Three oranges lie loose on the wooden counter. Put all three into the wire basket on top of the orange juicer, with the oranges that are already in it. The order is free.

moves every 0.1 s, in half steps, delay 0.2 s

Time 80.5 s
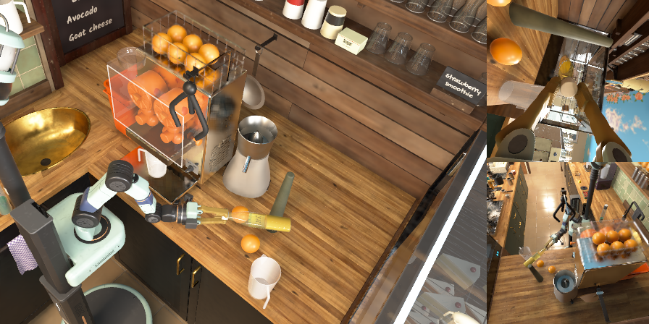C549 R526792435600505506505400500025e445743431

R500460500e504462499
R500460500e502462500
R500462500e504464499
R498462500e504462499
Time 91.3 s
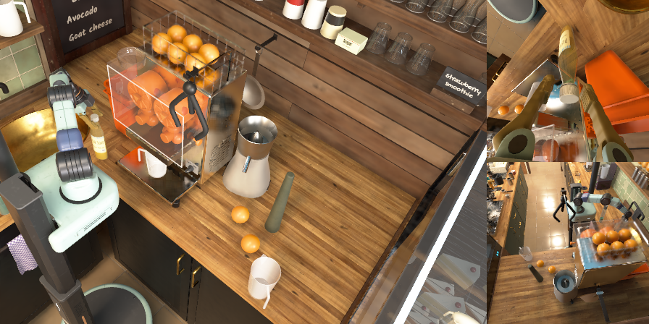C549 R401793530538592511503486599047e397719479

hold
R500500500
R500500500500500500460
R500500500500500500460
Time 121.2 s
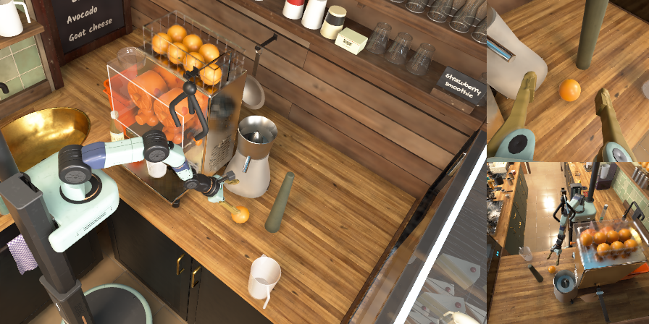C549 R536807466572565522508524403100e468725445

R500502500
R500510500e500510500
R500526500e500526500
R500542500e500542500
R500550500e500550500
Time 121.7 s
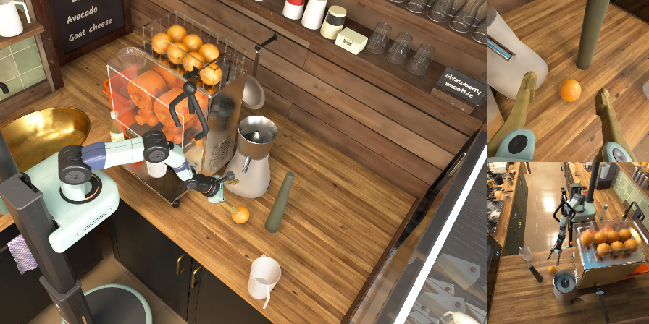C549 R536808466573565522508524403100e468726445

R500554500e500554500
R500552500e500552500
R500544500e500544500
R500530500e498532500
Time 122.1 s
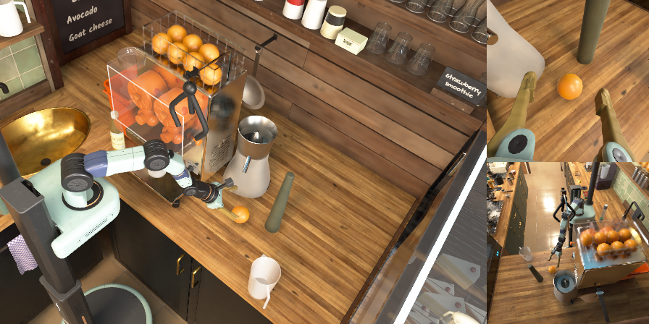C549 R536818466573565522508524403100e469736445

hold
hold
hold
hold
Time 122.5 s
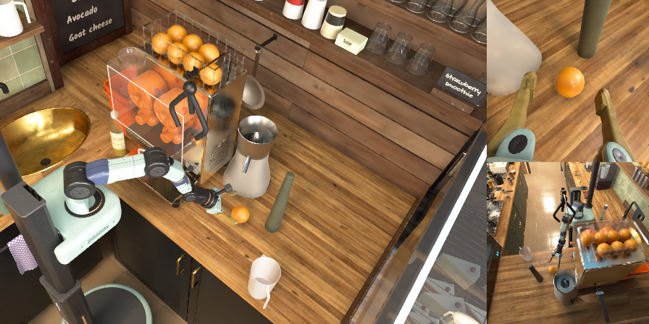C549 R536825466573565522508524403100e468743445

hold
R515526503
R529548507
R533556508
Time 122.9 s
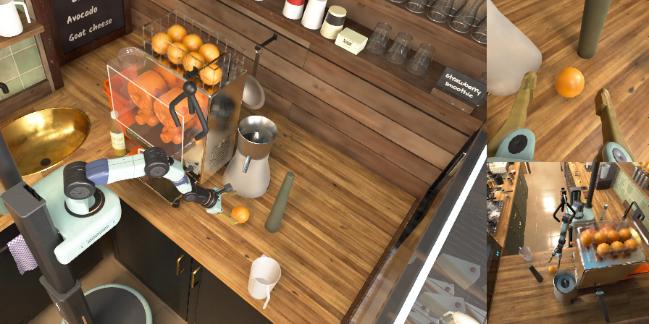C549 R537825466573565522508524403100e468742445

R529550509500500500460
R522536505
R513522503
R506512501
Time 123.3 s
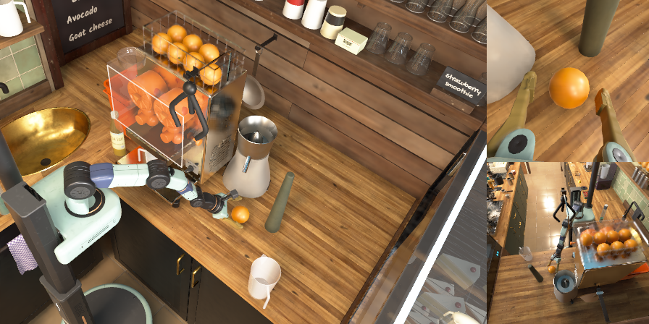C549 R543836468572565522508523403100e469757445

hold
hold
hold
hold
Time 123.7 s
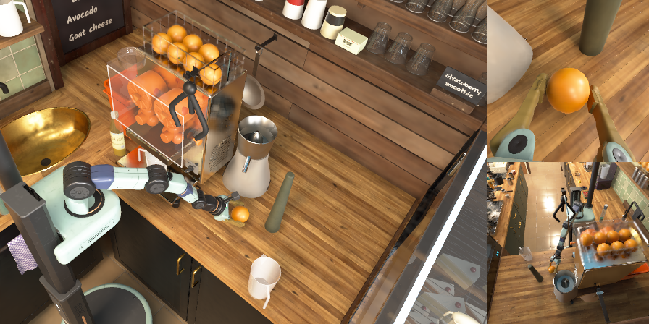C549 R544838468573565522508524403066e468762445

hold
R500494500
R500482500e500482500
R500464500e500466500
R498452500e500452500
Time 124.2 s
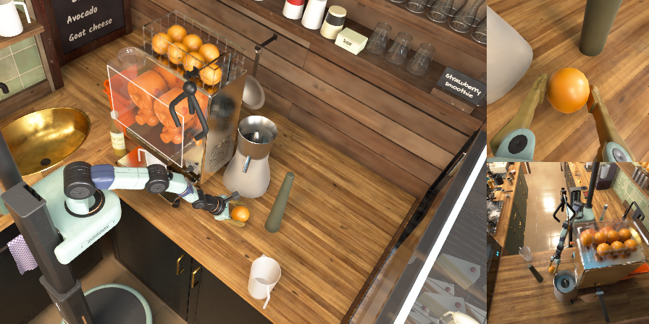C549 R544837468573565522508524403065e468762445

R498444500e502444501
R498446500e502444501
R500454500e500454500
R500462500e498464500
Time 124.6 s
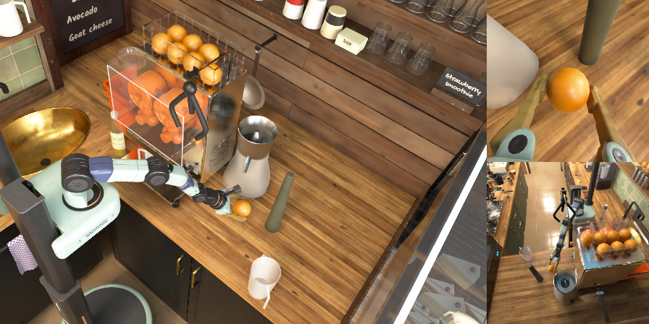C549 R544827468573565522508523403065e468753445

R500476498e498478499
R500490498
hold
hold
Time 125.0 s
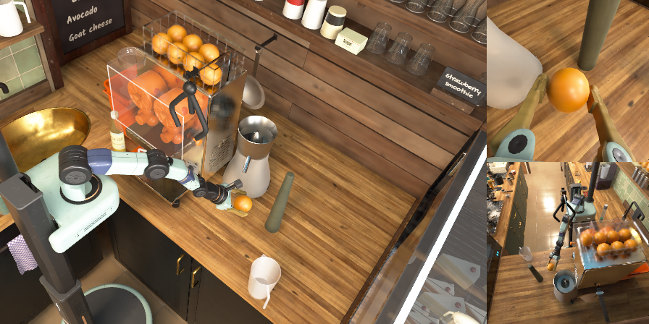C549 R544821468572565522508523403065e468745445

hold
hold
R497490478497504505500
R493482452494508510500
R487472429494512516500
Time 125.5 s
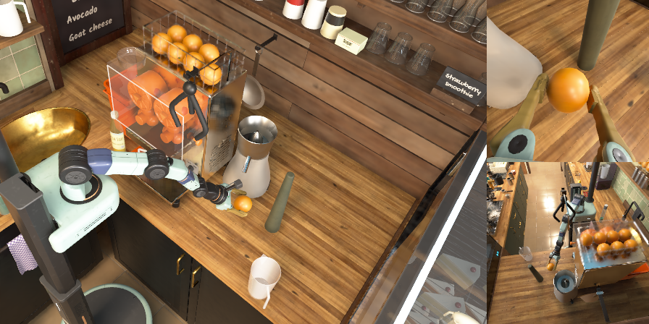C549 R544820468573565522508523403065e468745445

R481462412492514518500
R473450406491514521500
R465440408491514523500
R459430415493514522500
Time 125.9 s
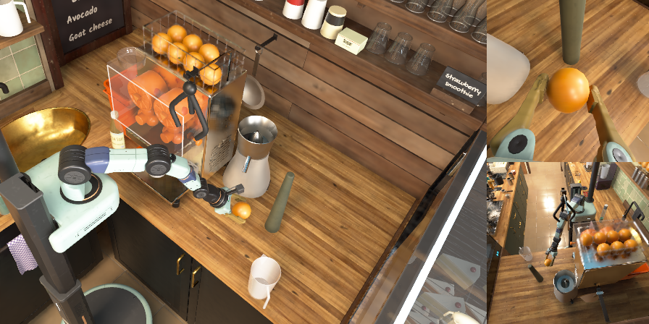C549 R542815455567573514499520402065e470733440

R455424425495514520500
R450420432495512520500
R446416439496510517500
R445410450498510517500
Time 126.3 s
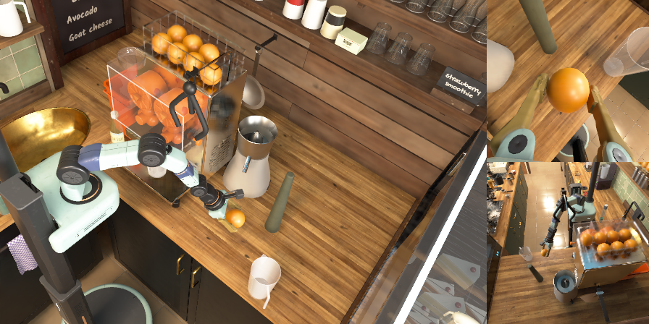C549 R534801438556583504487514402065e467713433

R443408460498508517500
R441406469497506515500
R441404477499506515500
R439404488501506512500
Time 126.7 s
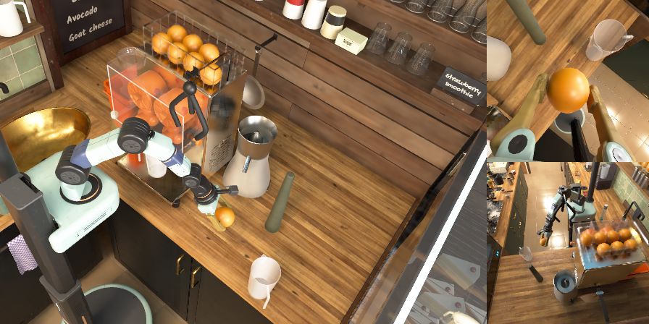C549 R522783428546589499479510403065e457696429

R439404494501504512500
R438404499500502510500
R439404504502502510500
R439404511502500510500
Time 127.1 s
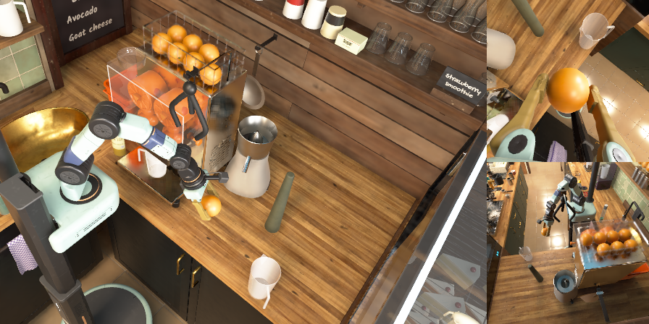C549 R510762424539592498475508403065e441685428

R440404515502498508500
R439406521503496505500
R439408527505494505500
R436410532505494505500
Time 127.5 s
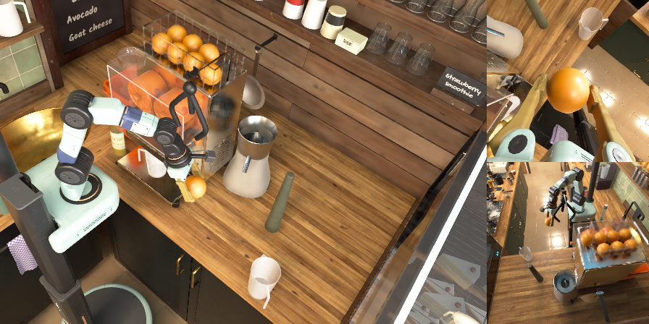C549 R497742426534594499475508404065e427680429

R437412538505492505500
R439414544507490502500
R440416548509488502500
R439420554509486502500
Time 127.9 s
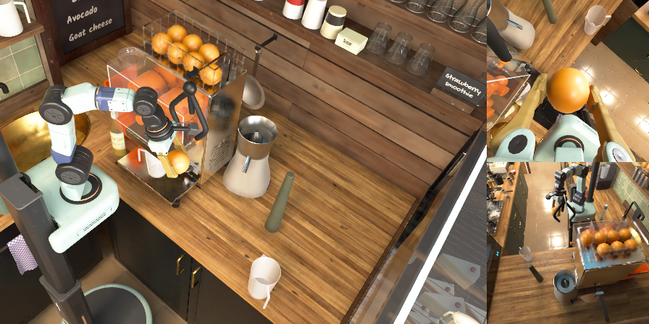C549 R484723433532595503479510403065e416679429

R438422558508484500500
R437426565510482498500
R437432571511480495500
R443440580515476492500
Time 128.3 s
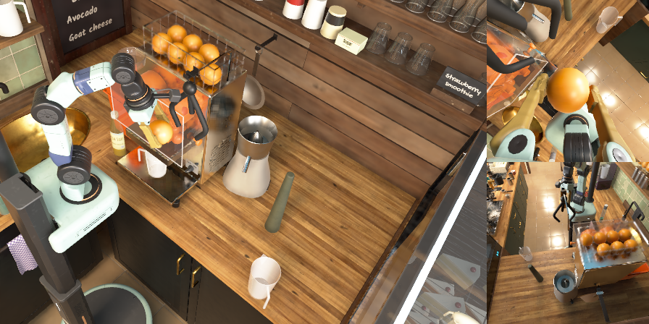C549 R471706443531594511488515402065e411679428

R451446588516474488500
R466452599519474485500
R485456609522474482500
R510462611521476478500
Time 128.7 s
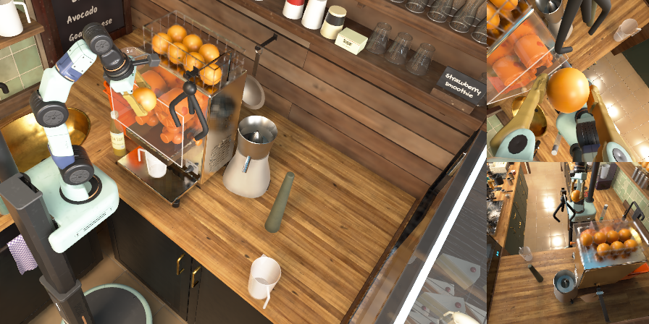C549 R459693459535591524505523403065e413679427

R531468610521480474500
R550472605518484471500
R565474597515488470500
R575478589513490468500
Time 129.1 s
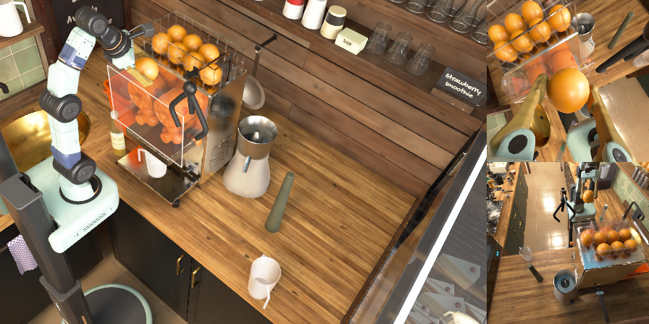C549 R460686481542581541525534409065e418679432

R582482585512492466500
R587484580512492466500
R591486577512492466500
R594490572512494466500
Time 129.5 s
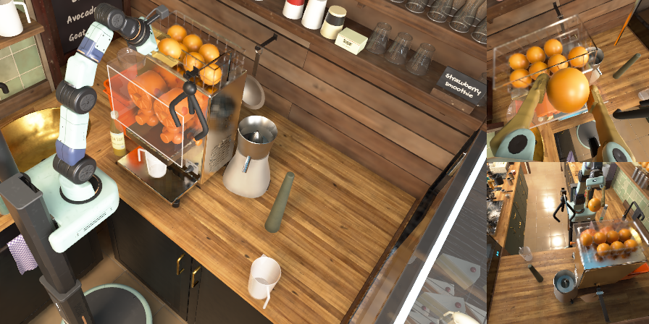C549 R475682500555566551539534414065e424681442

R593494570512494466500
R585498562511494469500
R574502552509496471500
R557504540509496477500
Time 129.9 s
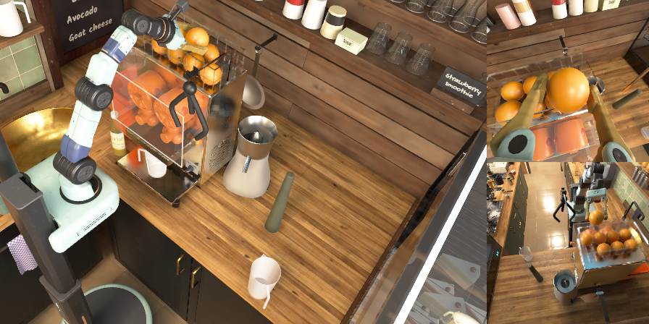C549 R494681516565548559550530419065e432686450

R542506529506498482500
R522502515
hold
R500498500
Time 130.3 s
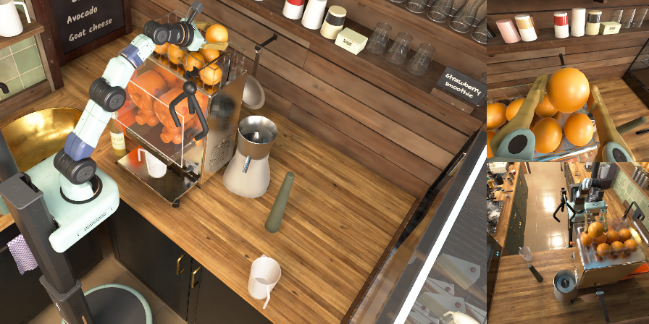C549 R507682525570534562557525422065e438690455

hold
R500502500
R500514502494496501500
R503530503486494501500
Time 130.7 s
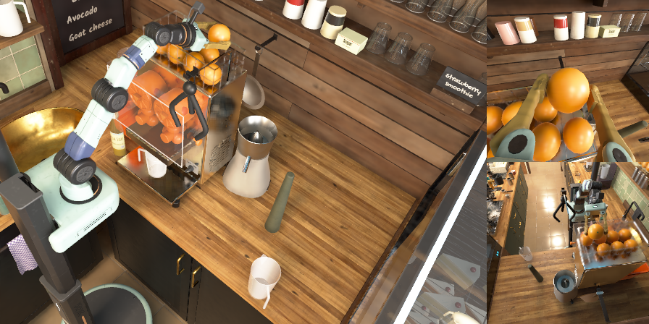C549 R508682525571533563557525422065e439691456

R503548503478492503500
R501558504474492504500
R499556502474490504500e508508508
R498546500478490503500e508506506
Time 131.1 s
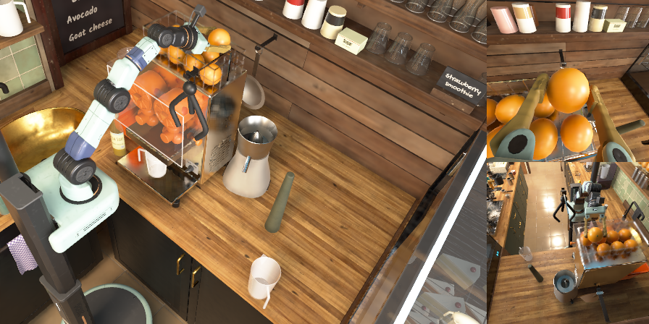C549 R508688526568539562560518422065e440693457

R498534499484492504500e507508504
R496526499490494502513e505506505
R498512499494498501500e503504503
Re500502502
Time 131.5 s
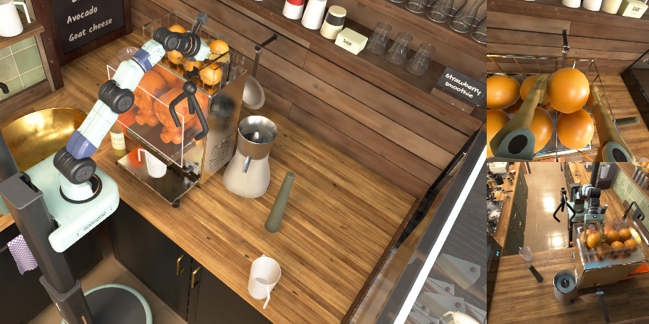C549 R508698527563551559565508424065e442695459

hold
hold
hold
hold
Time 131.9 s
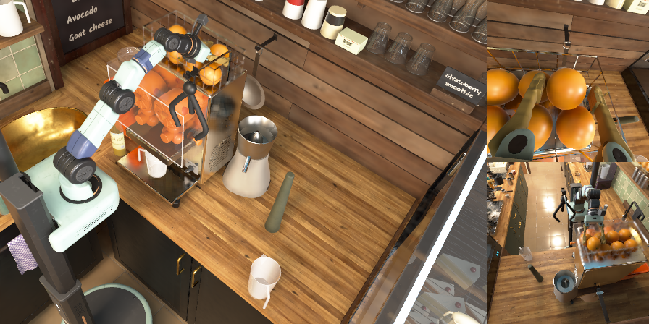C549 R508700527562552558565506425078e442695459

hold
R497480495503500497500
R488458486507500494500
R479438472508502492500
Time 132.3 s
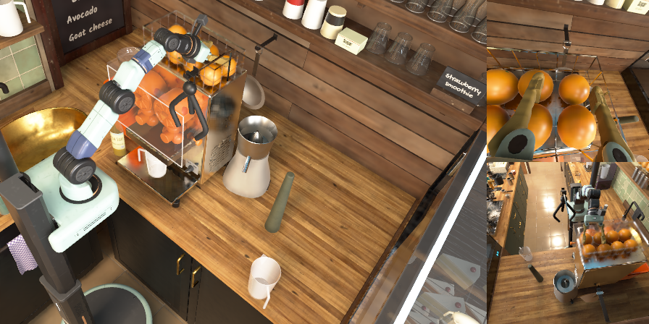C549 R508700527562552558565506425078e442695459

R470428462506502492500
R453436452502504500500
R435454446498506507522
R419472448497506515500
